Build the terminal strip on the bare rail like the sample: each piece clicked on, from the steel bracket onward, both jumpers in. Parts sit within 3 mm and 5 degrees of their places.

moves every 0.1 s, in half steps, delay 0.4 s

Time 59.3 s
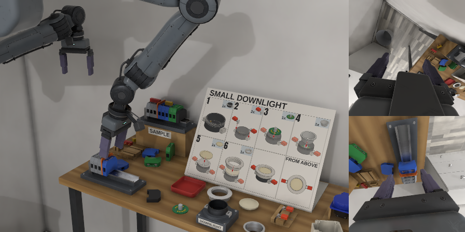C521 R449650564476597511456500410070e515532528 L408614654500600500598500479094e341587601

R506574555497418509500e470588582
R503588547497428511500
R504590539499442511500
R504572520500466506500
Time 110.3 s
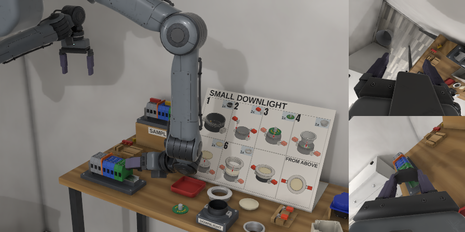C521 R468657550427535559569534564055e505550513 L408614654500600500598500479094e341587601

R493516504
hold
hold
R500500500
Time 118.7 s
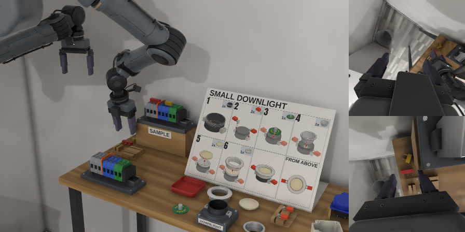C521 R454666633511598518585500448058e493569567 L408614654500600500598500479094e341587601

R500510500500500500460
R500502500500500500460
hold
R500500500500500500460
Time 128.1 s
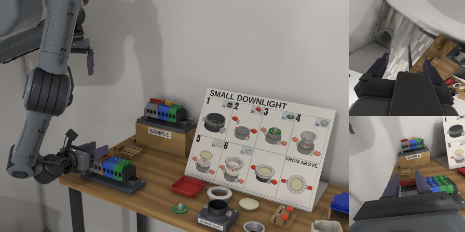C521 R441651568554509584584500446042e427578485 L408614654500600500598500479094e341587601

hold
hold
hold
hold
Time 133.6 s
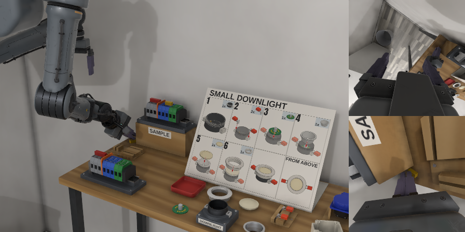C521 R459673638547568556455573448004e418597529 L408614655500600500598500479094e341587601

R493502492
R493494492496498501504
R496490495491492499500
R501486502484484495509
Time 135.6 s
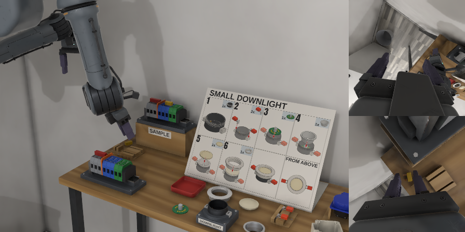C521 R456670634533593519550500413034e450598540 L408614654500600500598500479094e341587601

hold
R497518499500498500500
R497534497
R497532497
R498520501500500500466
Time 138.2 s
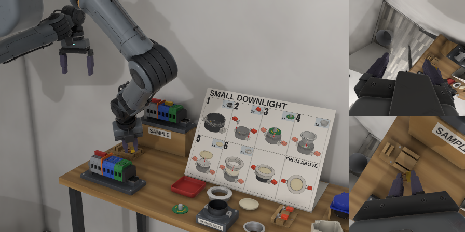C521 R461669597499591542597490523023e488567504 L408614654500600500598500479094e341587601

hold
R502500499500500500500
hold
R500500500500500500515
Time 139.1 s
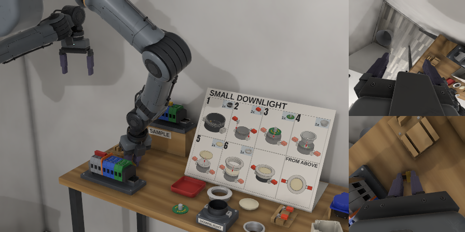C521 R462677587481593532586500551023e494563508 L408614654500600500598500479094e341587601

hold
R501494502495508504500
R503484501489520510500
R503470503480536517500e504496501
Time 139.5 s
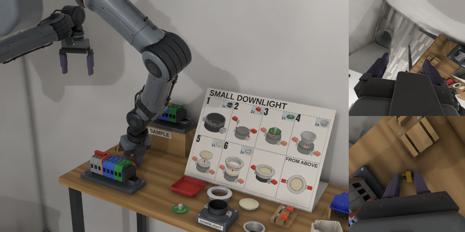C521 R462677587481593532586500551038e494563508 L408614654500600500598500479094e341587601

R503460501473552522503e503500503
R503462503467562522500e502506512
R503468503462568519500e496516520
R506478504461570515500e490526527
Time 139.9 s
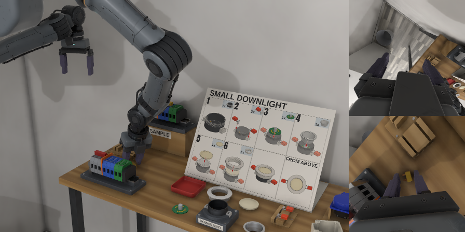C521 R462674587479593529591508541038e495563509 L408614654500600500598500479094e341587601

R506488504459572510500e485536532
R508500504460574501500
R508510504462572494500
R507520502465568491500
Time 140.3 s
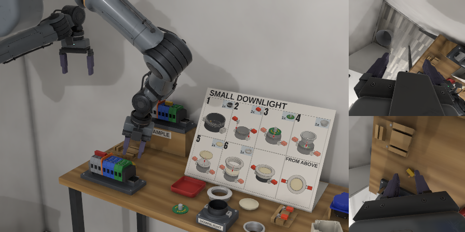C521 R463666588476596516596526490041e495564511 L408614654500600500598500479094e341587601

R505524503471562489500e481532544
R503520501478546491500e498514539
R504512501487528494500e508500531
R504506501494514496500e508498516
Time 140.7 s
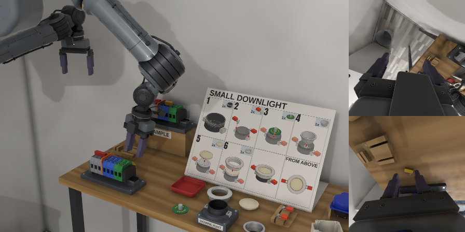C521 R465667588480598500574515435041e491572519 L408614654500600500598500479094e341587601

R500502500497504499500
hold
hold
hold
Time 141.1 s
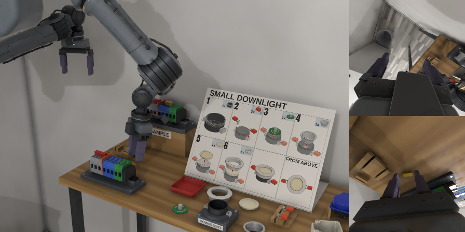C521 R466671589485598491551500414041e489576527 L408614654500600500598500479094e341587601

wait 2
R499518498
R499534496
R497530497
R499520498500500500460
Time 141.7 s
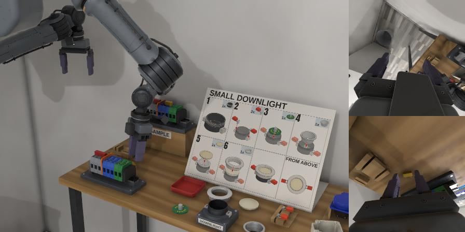C521 R465671589485598491551500414041e490576528 L408614654500600500598500479094e341587601

R502510499
hold
hold
hold
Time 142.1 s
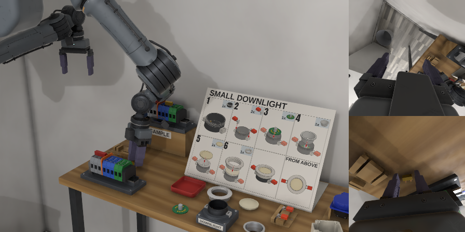C521 R465676588485598491551500414041e488578528 L408614654500600500598500479094e341587601

hold
R500498500
R497484499503500501500
R497466497510500505500
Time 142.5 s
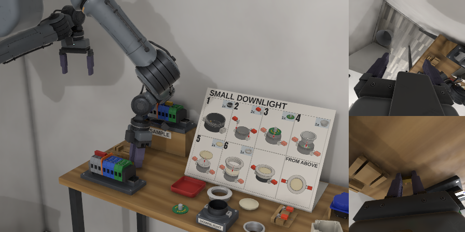C521 R465677588485598491551500414027e488578528 L408614654500600500598500479094e341587601

R489448487526502515500e546432434
R480432477542504524500e572380413
R477430474550504523500e573356421
R476434479553504518500e561358448
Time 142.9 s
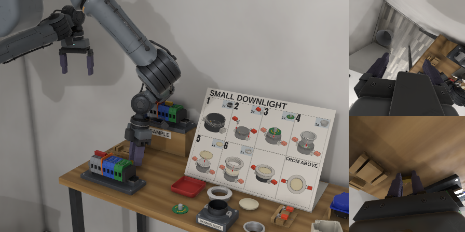C521 R465675588484598493551502414026e489577527 L408614654500600500598500479094e341587601

R475440481550504511500e542380469
R477448482551506500500e516420465
R483456480551508494500e487460448
R487462475553510482500e465492434
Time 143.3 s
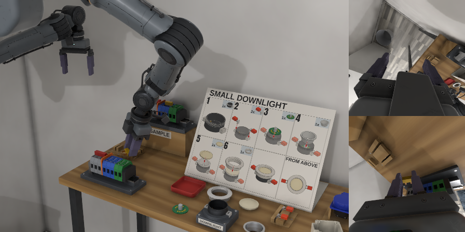C521 R461661583471593523546535418026e501555512 L408614654500600500598500479094e341587601

R491464472554512467500e451516428
R492468469550514454500e437540430
R496476468545516445500e420560432
R495486466536516437500e410576444
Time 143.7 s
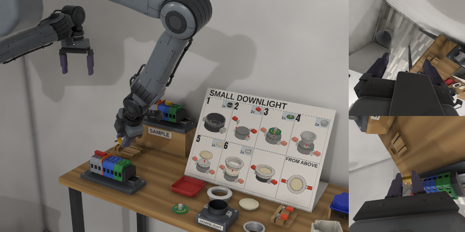C521 R457650579473578556544562435026e506537503 L408614654500600500598500479094e341587601

R492494465528516432500e395582451
R491502467520514428500
R491510467511514425500
R494514468504514425500e363568476
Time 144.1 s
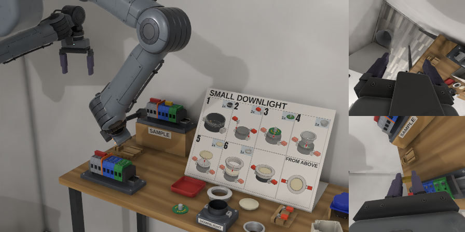C521 R455644572505557582562563453026e493544489 L408614654500600500598500479094e341587601

R492514471503514427500e359558488
R492520477501510447500e384544501
R494528489500506475500e425528508
R501524497499502492500e460514507
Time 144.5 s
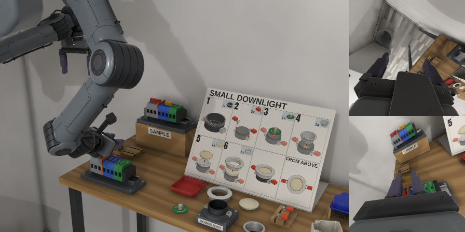C521 R454644564539534586583528451026e468561479 L408614654500600500598500479094e341587601

hold
R501502497500500500500
hold
R500500500
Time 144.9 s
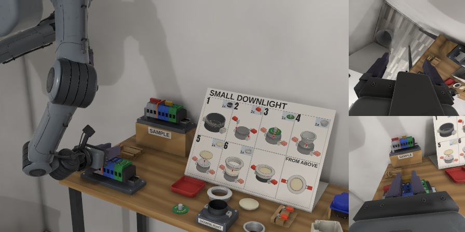C521 R452649560553518583584500446026e443571479 L408614654500600500598500479094e341587601

hold
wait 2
R502502499
R502504499
R502506499
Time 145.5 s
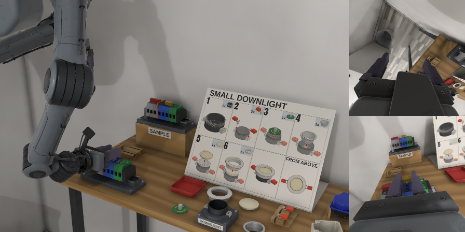C521 R453650560553518583584500446026e441571479 L408614654500600500598500479094e341587601

R500506500
R500510500497498499500
R500516500
R502512499500500500500
R501504502
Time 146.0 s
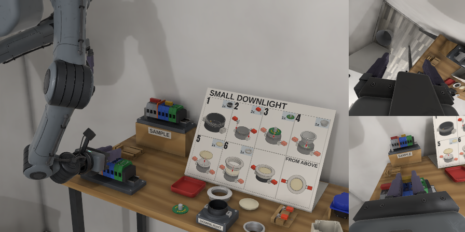C521 R453651560553517583584500446026e441572479 L408614654500600500598500479094e341587601

hold
hold
R501504502
R501510502500500500511
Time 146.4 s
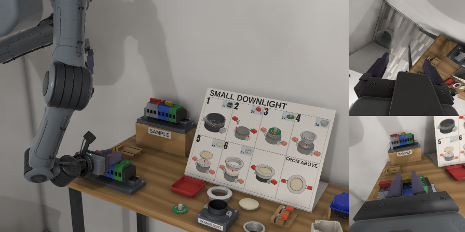C521 R453653560553518583585499447026e440573480 L408614654500600500598500479094e341587601

R501508502
hold
hold
hold
hold
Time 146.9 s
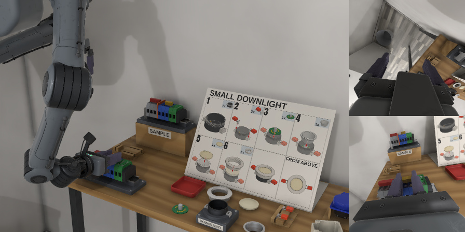C521 R453654560553518583585499447026e439574481 L408614654500600500598500479094e341587601

hold
hold
R499498498
R499488498
R497474497500500500519
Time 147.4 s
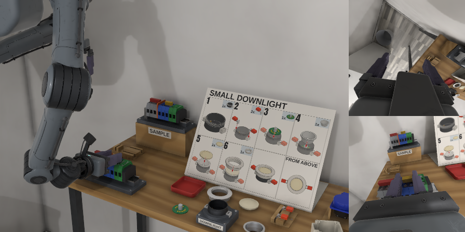C521 R453655560553518583585499447037e439574481 L408614654500600500598500479094e341587601

R490456482
R475444464500500500533
R465448446e488450458
R463456441502500499523e468452460
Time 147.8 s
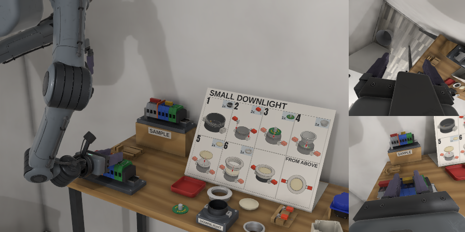C521 R453653560553518583584499446044e440573481 L408614654500600500598500479094e341587601

R470470453e472464473
R482482472
R494492489
R499498496500500500500
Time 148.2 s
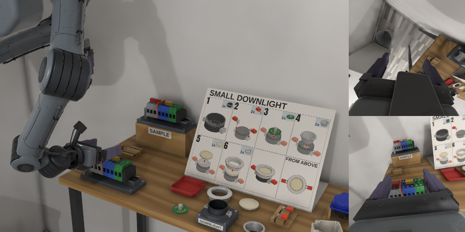C521 R447642551553518583585499447091e441565473 L408614654500600500598500479094e341587601

hold
hold
hold
hold
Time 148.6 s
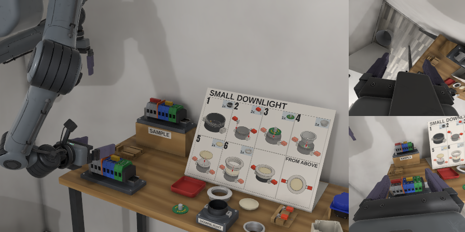C521 R444638545553518583585499447094e437559469 L408614654500600500598500479094e341587601

hold
hold
hold
hold
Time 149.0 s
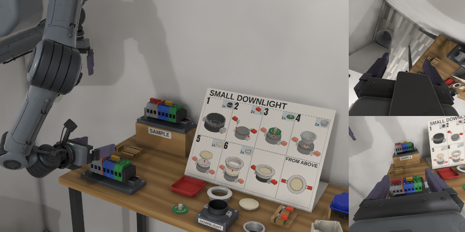C521 R444638545553518583585499447094e437559469 L408614654500600500598500479094e341587601

hold
hold
hold
hold
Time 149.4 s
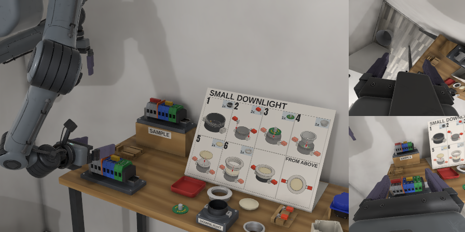C521 R444638545553518583585499447094e437559469 L408614654500600500598500479094e341587601

done
